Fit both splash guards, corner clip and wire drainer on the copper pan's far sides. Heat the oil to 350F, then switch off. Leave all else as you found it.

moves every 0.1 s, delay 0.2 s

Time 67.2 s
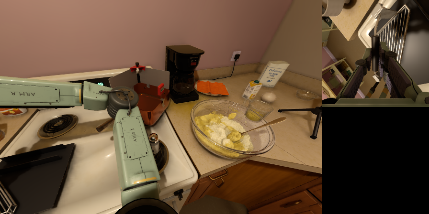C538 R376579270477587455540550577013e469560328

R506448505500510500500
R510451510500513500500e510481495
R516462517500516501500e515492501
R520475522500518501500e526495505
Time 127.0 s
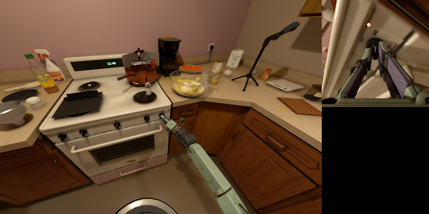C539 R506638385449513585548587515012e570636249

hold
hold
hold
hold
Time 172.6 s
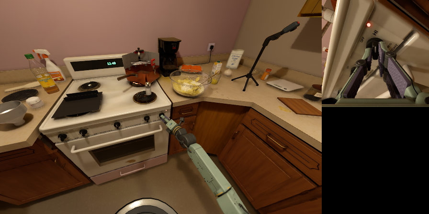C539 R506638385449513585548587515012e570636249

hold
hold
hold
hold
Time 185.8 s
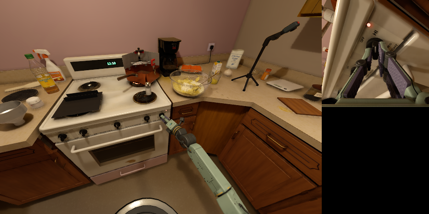C539 R506638385449513585548587515012e570636249

hold
hold
hold
hold
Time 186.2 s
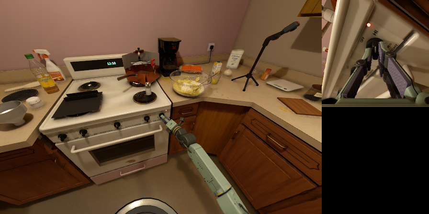C539 R506638385449513585548587515012e570636249

hold
hold
hold
hold
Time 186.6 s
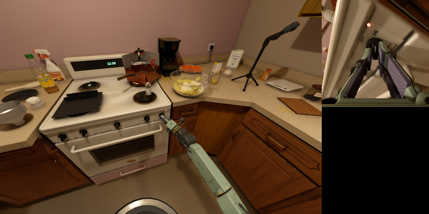C539 R506638385449513585548587515012e570636249

hold
hold
hold
hold
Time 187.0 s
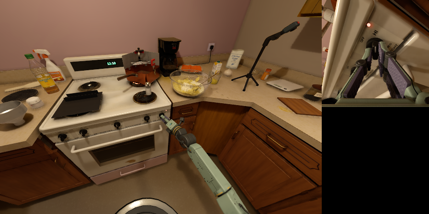C539 R506638385449513585548587515012e570636249

hold
hold
hold
hold
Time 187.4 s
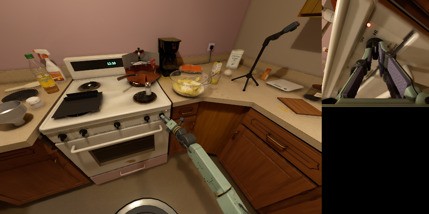C539 R506638385449513585548587515012e570636249

hold
hold
hold
hold
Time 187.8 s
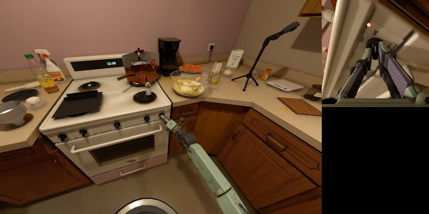C539 R506638385449513585548587515012e570636249

hold
hold
hold
hold
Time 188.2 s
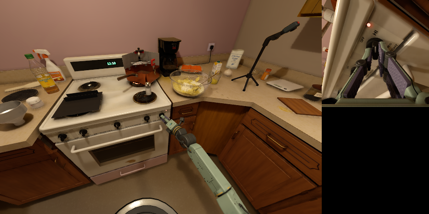C539 R506638385449513585548587515012e570636249

hold
hold
hold
hold
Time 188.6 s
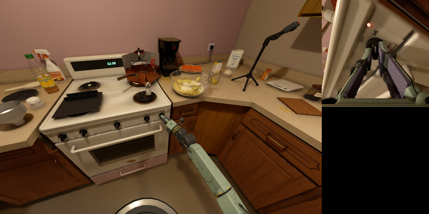C539 R506638385449513585548587515012e570636249

hold
hold
hold
hold
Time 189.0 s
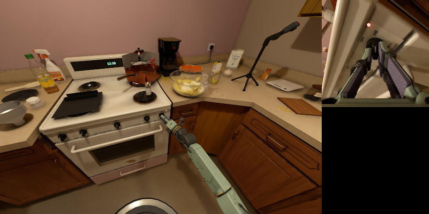C539 R506638385449513585548587515012e570636249

hold
hold
hold
hold
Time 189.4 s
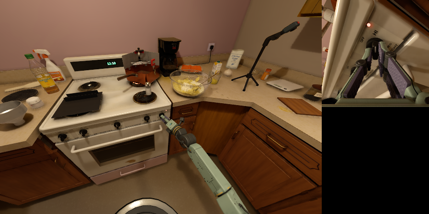C539 R506638385449513585548587515012e570636249

hold
hold
hold
hold
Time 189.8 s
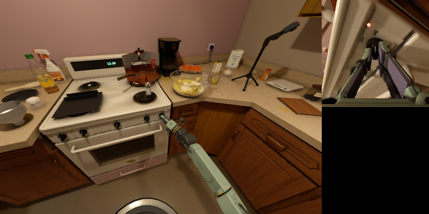C539 R506638385449513585548587515012e570636249

hold
hold
hold
hold
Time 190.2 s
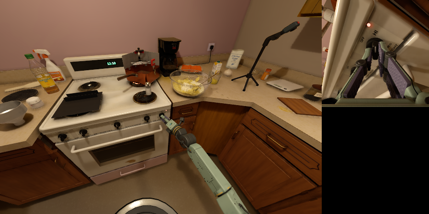C539 R506638385449513585548587515012e570636249

hold
hold
hold
hold
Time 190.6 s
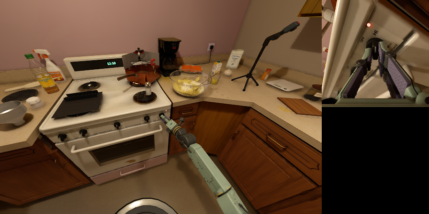C539 R506638385449513585548587515012e570636249

hold
hold
hold
hold
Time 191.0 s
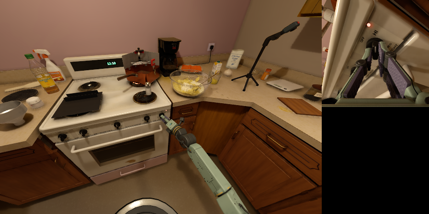C539 R506638385449513585548587515012e570636249

hold
hold
hold
hold
